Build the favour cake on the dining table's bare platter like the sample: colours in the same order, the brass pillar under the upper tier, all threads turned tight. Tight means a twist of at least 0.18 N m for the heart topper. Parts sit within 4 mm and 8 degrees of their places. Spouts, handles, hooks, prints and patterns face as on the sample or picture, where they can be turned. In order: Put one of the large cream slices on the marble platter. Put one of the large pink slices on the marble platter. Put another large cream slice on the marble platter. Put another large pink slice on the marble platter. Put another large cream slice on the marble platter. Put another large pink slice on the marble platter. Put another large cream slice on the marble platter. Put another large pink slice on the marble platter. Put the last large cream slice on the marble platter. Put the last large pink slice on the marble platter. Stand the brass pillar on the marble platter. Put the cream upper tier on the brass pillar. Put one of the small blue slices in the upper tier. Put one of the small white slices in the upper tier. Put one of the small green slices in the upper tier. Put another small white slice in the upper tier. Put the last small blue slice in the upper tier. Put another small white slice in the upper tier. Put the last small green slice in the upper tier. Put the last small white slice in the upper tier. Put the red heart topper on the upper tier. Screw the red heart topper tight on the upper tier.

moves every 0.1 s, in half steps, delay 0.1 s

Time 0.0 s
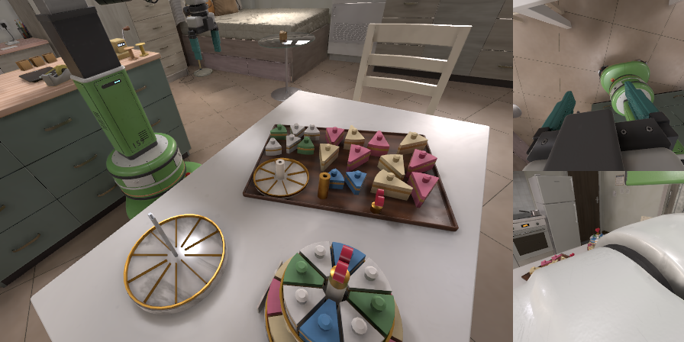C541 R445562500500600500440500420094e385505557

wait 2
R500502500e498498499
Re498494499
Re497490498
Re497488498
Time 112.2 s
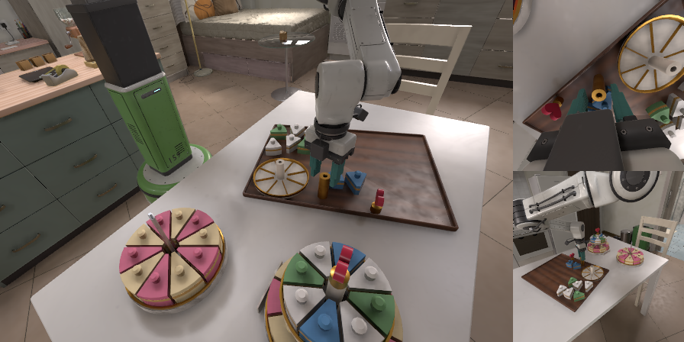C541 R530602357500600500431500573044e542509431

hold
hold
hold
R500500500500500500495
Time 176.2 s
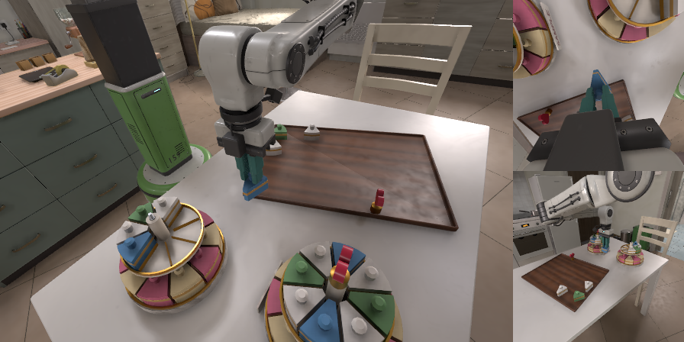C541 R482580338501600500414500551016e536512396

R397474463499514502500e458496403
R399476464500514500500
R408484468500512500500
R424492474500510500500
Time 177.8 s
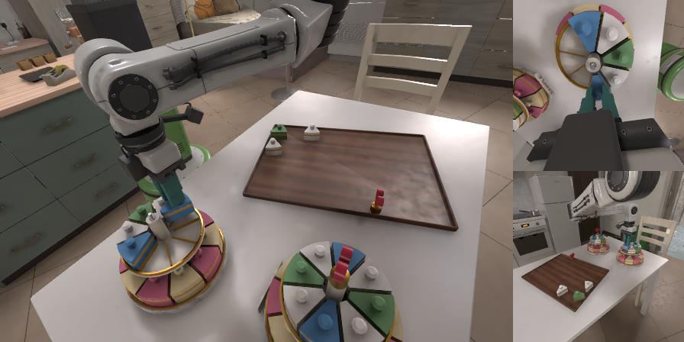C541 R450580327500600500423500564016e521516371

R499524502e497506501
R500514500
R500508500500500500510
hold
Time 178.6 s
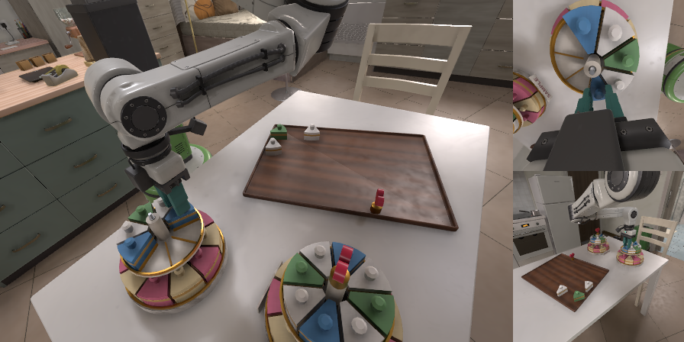C541 R450585327500600500423500564026e520518371

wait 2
R500488500
R501474503
R506450506500498500500
R512436515
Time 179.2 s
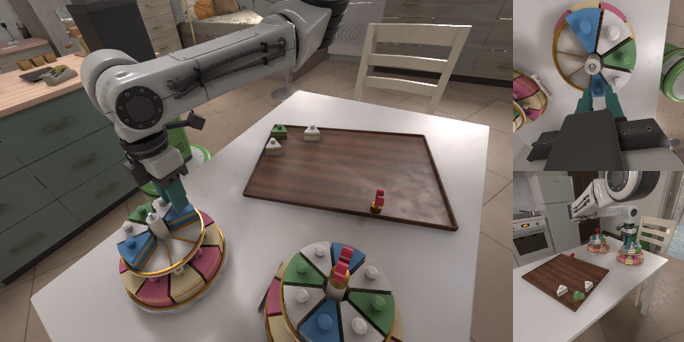C541 R451579328500600500422500563026e521516371

R534444539500494500500
R557466566500490500508e556476568
R570490582500488500500
R573508586501488498500
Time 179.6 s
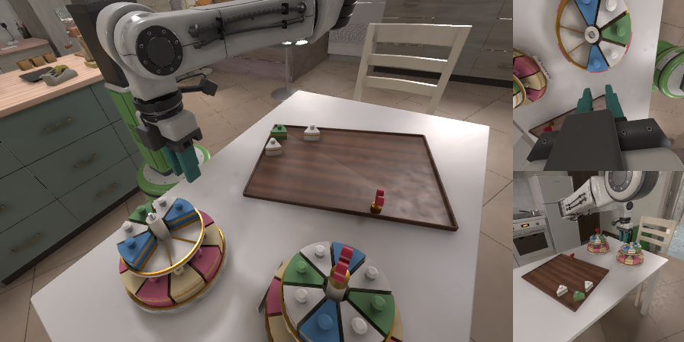C541 R461571340500600499419500558027e531511384

R573520586503488499500
R571524585502488501500
R571526585500488500500e534494630
R571524585500486500500e526484632
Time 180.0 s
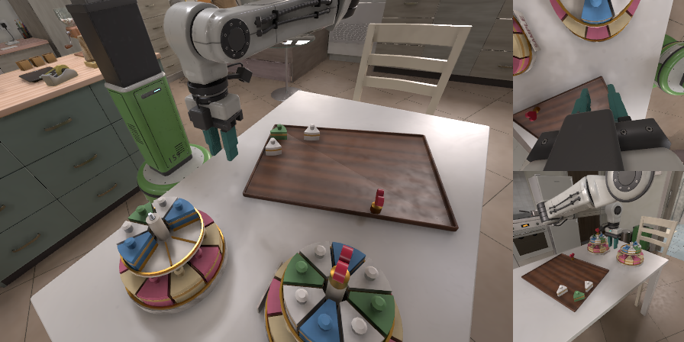C541 R475576356500600500414500552034e539512403

R572524583500488500500
R571524585501488498500
R571524585501488498500
R574524584502488501500
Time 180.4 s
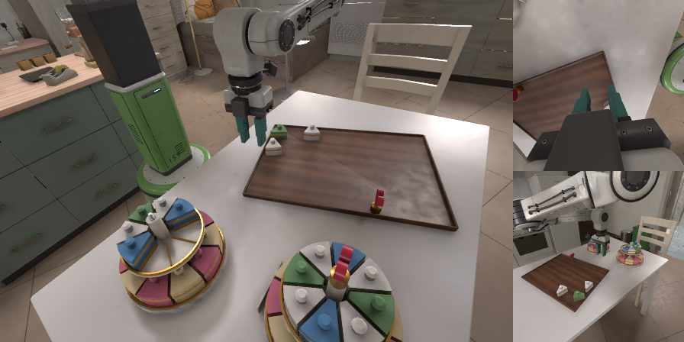C541 R490581374500600500410500544034e542509433

R574524584502488501500
R572524583500486500500e467462622
R572524583501486498500e461466611
R571524585501488498500e443490616
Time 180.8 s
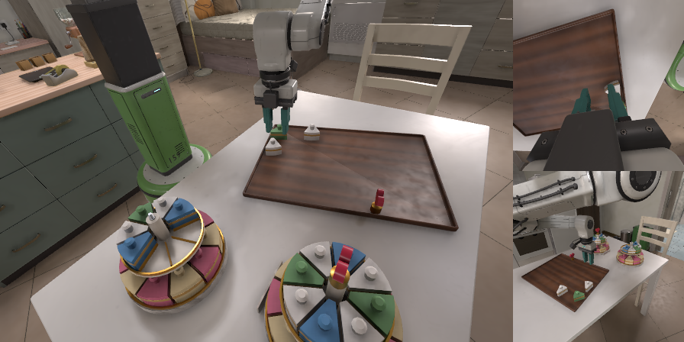C541 R505586392500600500406500535034e537502461

R571524585500488500500e436494608
R572526583500488500500e431504598
R572526583500488500500e429510582
R569528581500488500500e439504567
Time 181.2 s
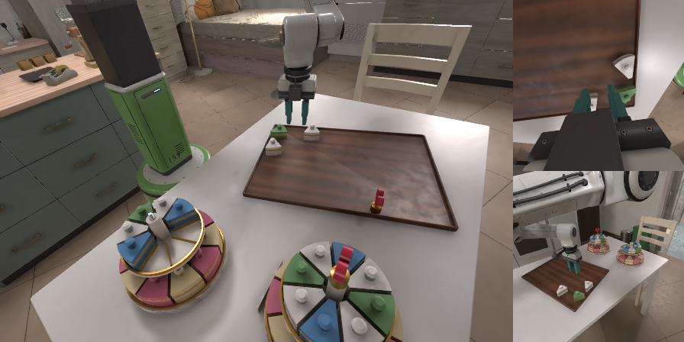C541 R523593412500600500403500525034e520501488

R561528574500490500500
R551530560501492498500
R534526539501494498500
R519520522
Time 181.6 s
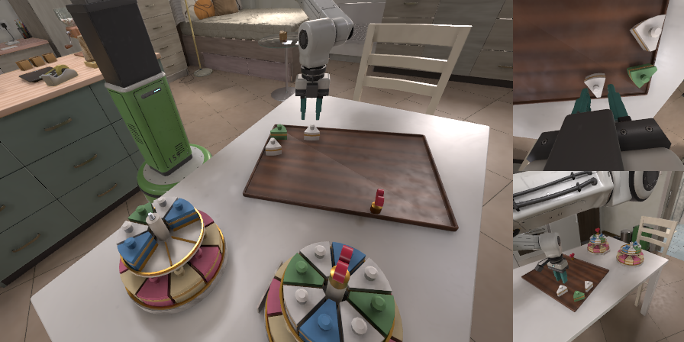C541 R533599425500600500402500519034e513501495

R507512507500498500500
hold
R500500500
hold
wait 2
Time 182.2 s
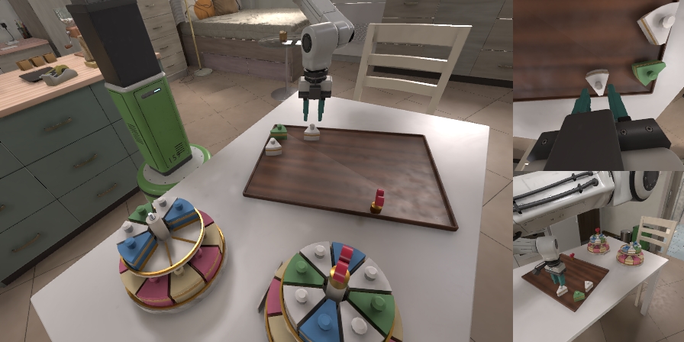C541 R535600426500600500402500518034e513502495

R498512499
R498526499
R500536500
R501534498500500500480
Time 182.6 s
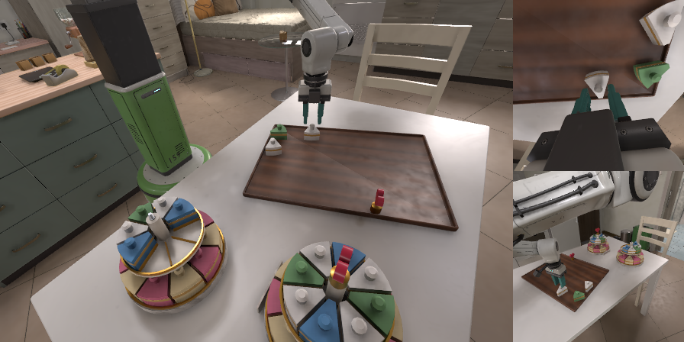C541 R534604426500600500402500518034e513504495

R501524498
R498514499
hold
hold
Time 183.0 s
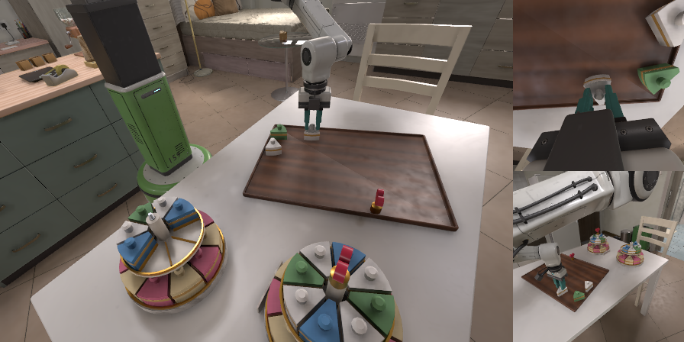C541 R534609426500600500402500518021e513508493

hold
R502498501500500500495
hold
hold
R497490498
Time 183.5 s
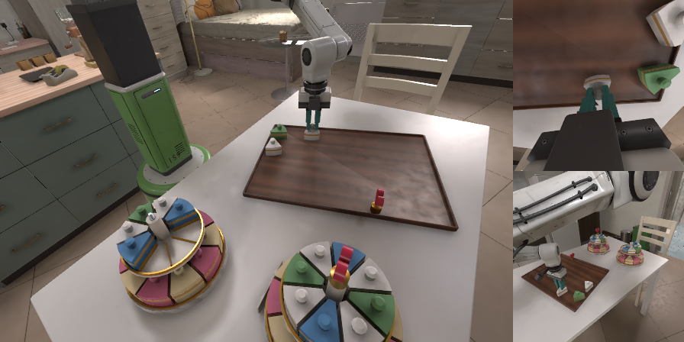C541 R535609426500600500402500518016e513508493

R494476494500498500500
R486460481500490500500
R473448465500482500500
R460446445500472500500
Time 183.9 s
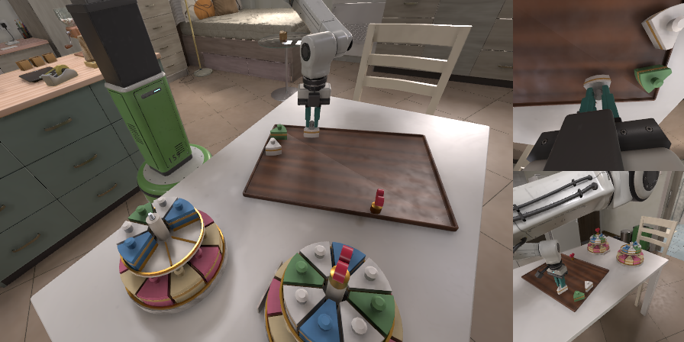C541 R533604424500600500401500515016e513506494

R448452430500466500500
R442460424500464500500
R441466423500462500500
R444472422500462500500
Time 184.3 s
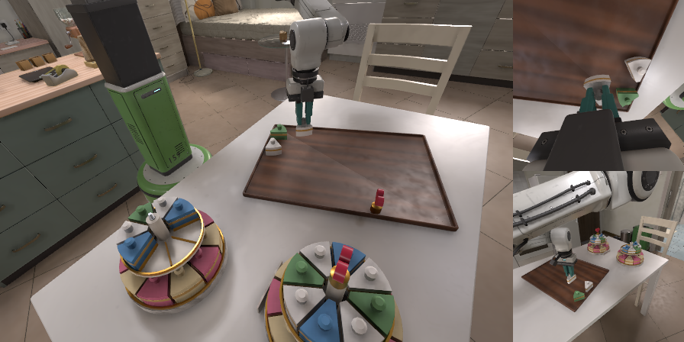C541 R523594411500600500400500492016e517509489

R444474422500462500500e534548434
R442474424500460500500e532550426
R442474424500460500500
R442474424500462500500
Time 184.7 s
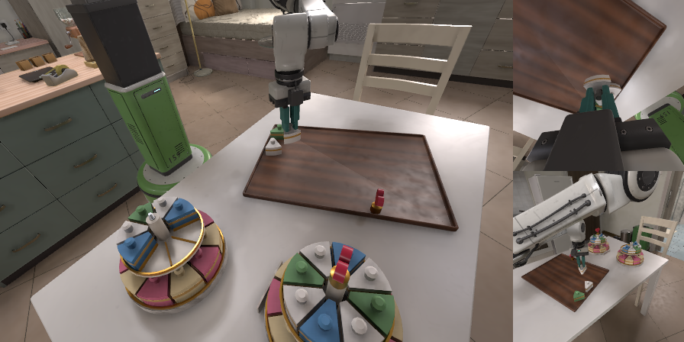C541 R511588394500600500406500465016e524519475

R441474423500462500500
R444474422500462500500e526536392
R444474422500462500500e533512385
R442474424500460500500e538488377
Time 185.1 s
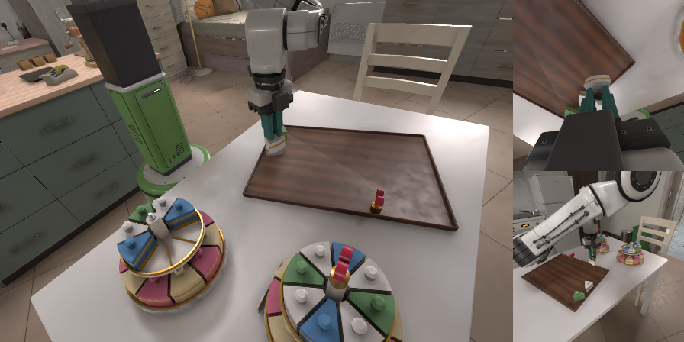C541 R497582376500600500422501437016e531530448

R442474424499460502500e536476373
R444472422499462502500e527470372
R444472422499462502500e513474372
R442472424498462499500e504468374
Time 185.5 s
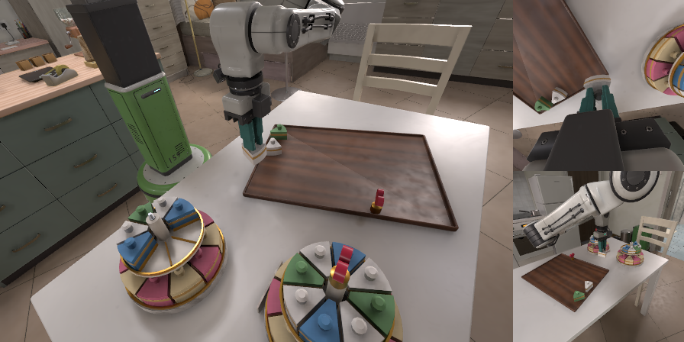C541 R485576359500600501443500418016e536525420

R442474424498460499500e490480381
R442474424500460500500e482478385
R442474424499462502500e476474391
R444474422497462501500e466482399
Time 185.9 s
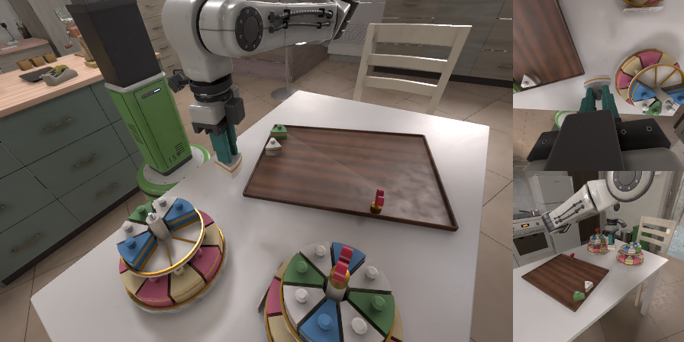C541 R474571345500600501465501406016e534521401

R444478422500462500500e456498406
R442488424500462500500e449506414
R445500428498464499500e447510424
R456522440498470499500e456514447
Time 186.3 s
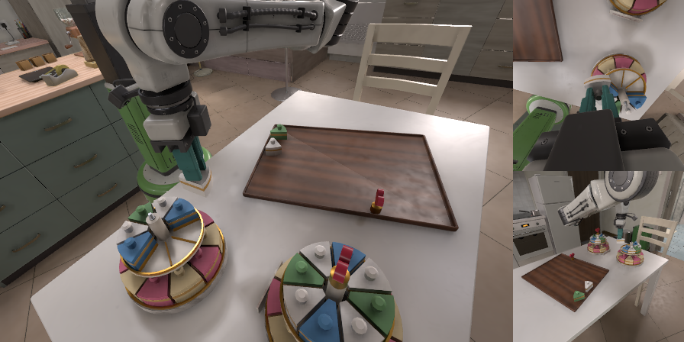C541 R461567326500600501496501400016e523520376

R468540457499478502500e465520470
R484542477499488502500
R494532494
R500516500
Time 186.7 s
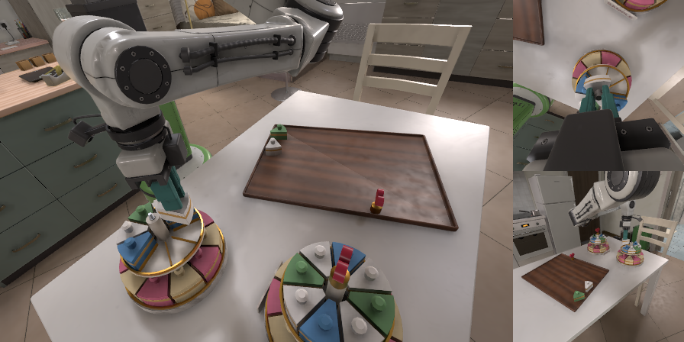C541 R455573319500600501509501400016e518523372

hold
hold
R502510501
R502522501500498500500
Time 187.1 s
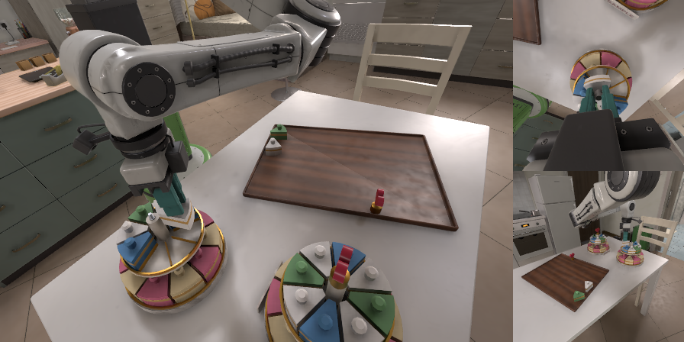C541 R455576319500600500509500400016e517524372

R503532499
R501534498
R500532500
R499524502
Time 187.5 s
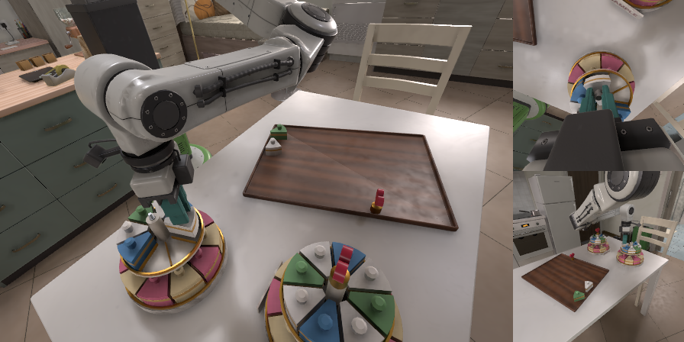C541 R455583319500600500510500401016e517527374

R500514500
R500508500500500500510e501498498
hold
hold
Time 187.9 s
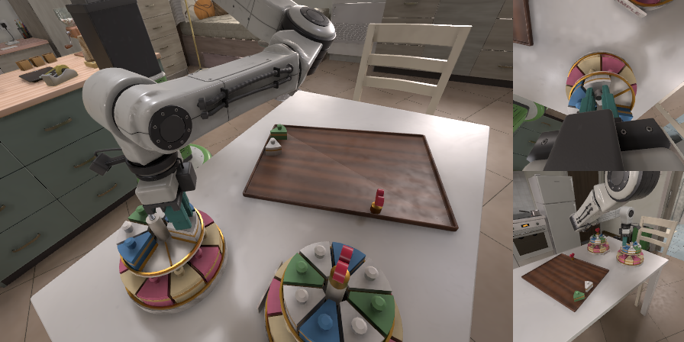C541 R455586319500600500510500401016e516529375

hold
hold
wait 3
R500488500
R501476503
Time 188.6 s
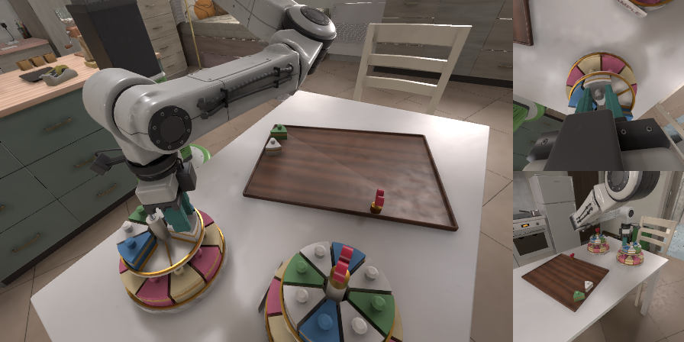C541 R455585319500600500510500401026e517528374

R501454506
R506438513
R520444542500498500500e532478524
R535464574500496500508e546490557
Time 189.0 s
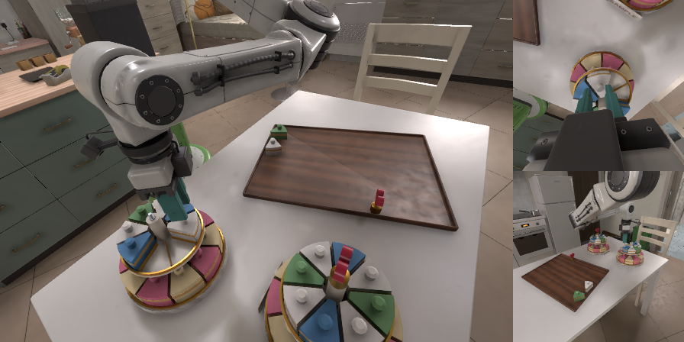C541 R456577320500600500510500401026e518525374

R544488594e550504581
R543506598500498500500e544512594
R545518599501498498500e542516604
R545522599501496498500e534512609
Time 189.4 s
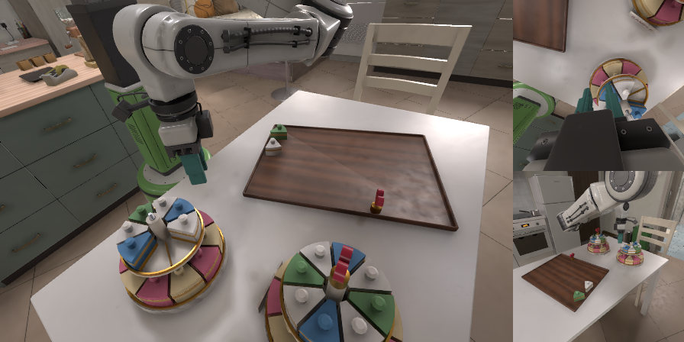C541 R465573340500600499513499401030e530526395

R544526596e531508614
R544526596502496501500e526500620
R544524596e520494626
R546522597e514486631
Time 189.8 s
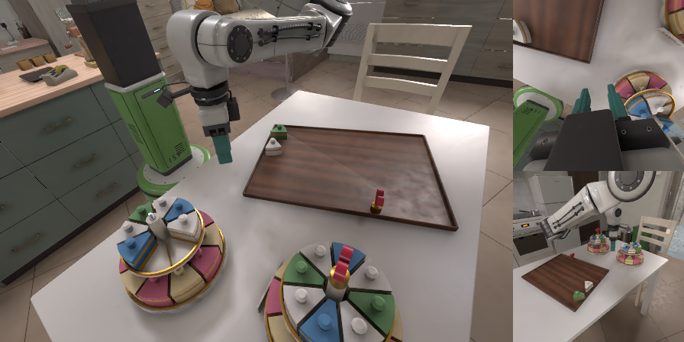C541 R474578358500600499515499401034e535527414

R544524596500496500500e506476633
R544524596
R544524596503496499500
R544524596e482452632
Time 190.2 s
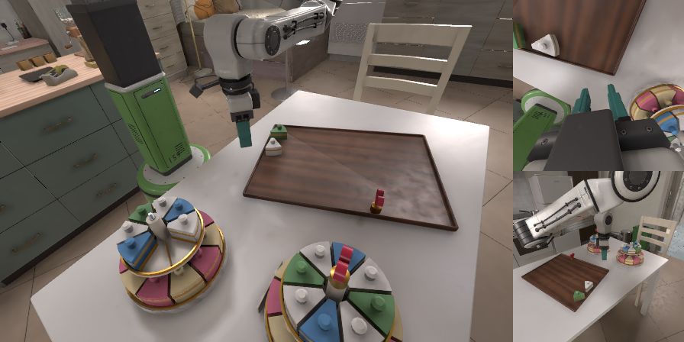C541 R485584381500600499517499402034e535520450

R544524596500498500500e471440632
R546522597500496500500e460436629
R544524596e453434618
R544524596500496500500e445432605
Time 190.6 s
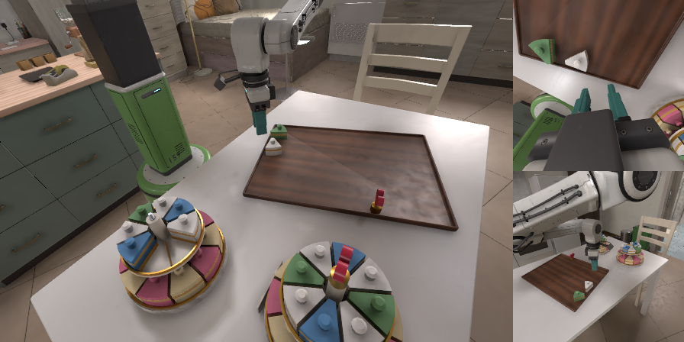C541 R493589399500600500519500402034e530511471

R544526596e426450605
R544528594500498500500e416466598
R538528580500498500500e430474569
R531528566e455474542
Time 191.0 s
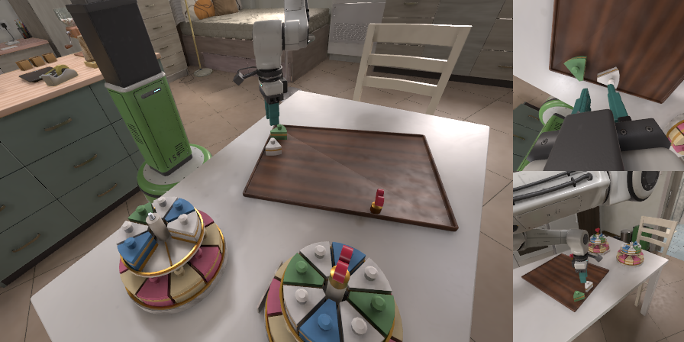C541 R502594420500600499521499402034e515500494

R519524544500498500500e474486521
R511520524e487498508
R504510508
hold
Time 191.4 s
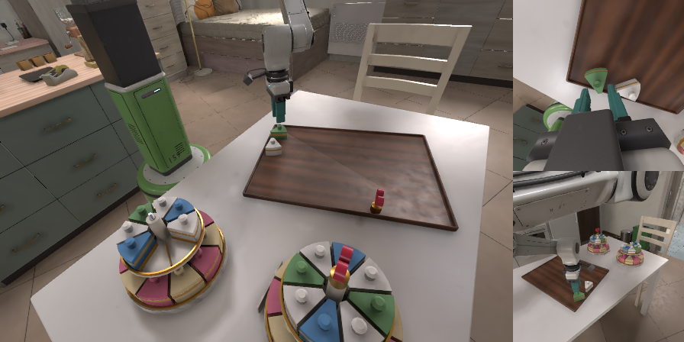C541 R507600430500600499523499403034e508496500

R500500500
hold
R500502500
R500512500
R500526500
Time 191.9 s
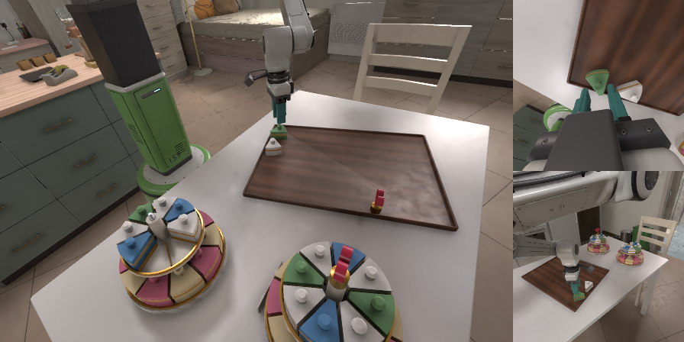C541 R507601430500600499523499403034e508496500

R499534497
R501534498501500498480
R500526500
R500514500
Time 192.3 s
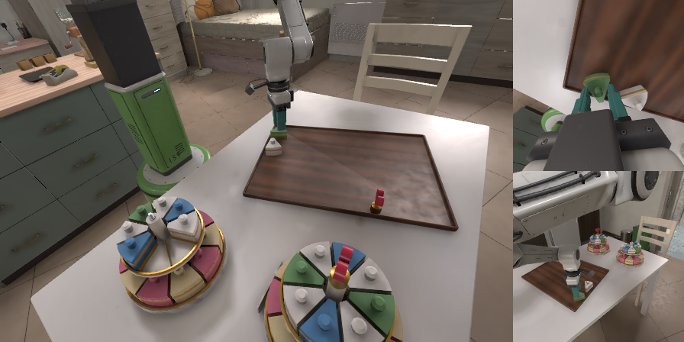C541 R507608430500600500523500403034e508503499

hold
R500500500
hold
R500498500500500500495
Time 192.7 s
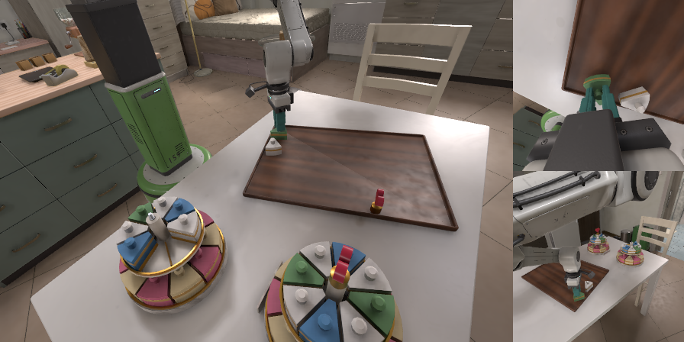C541 R507609430501600500523500403016e508503499

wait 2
R500488500
R498474499
R493452486500502500500e515470495
R487436470502506501500
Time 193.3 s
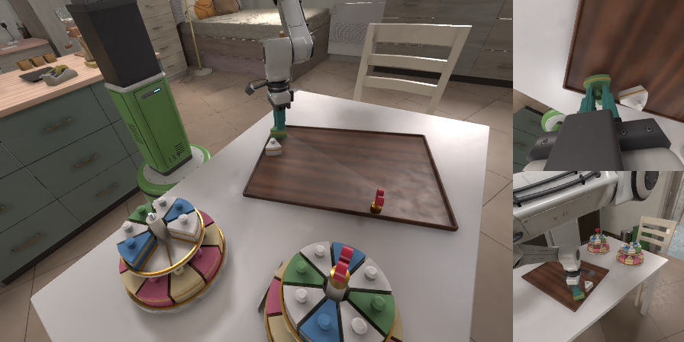C541 R507606430501600500523500403016e508502499

R474434445502512501500
R464440424500518500500
R458450408500520500500
R454458403500520500500e577544402
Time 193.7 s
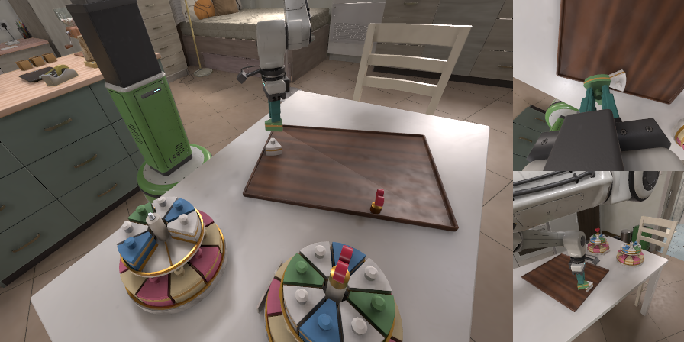C541 R502593419500600500514500401016e516499493

R453464400500522500500e576548385
R453468400500522500500e569550370
R453470400499522502500e556546360
R453468400499522502500
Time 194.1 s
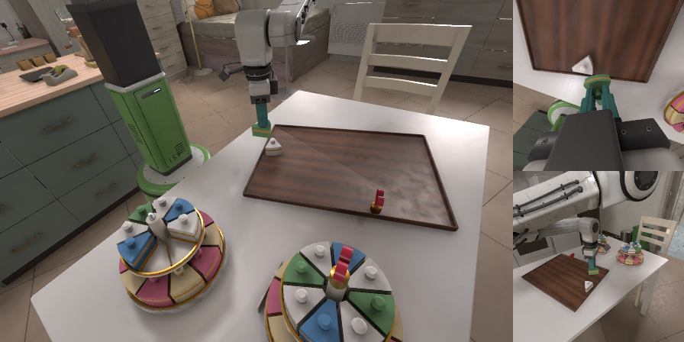C541 R493585398500600500499500400016e532509469

R455468398500522500500
R455468398500522500500
R453468400498522499500e512514347
R453468400498522499500e501504352
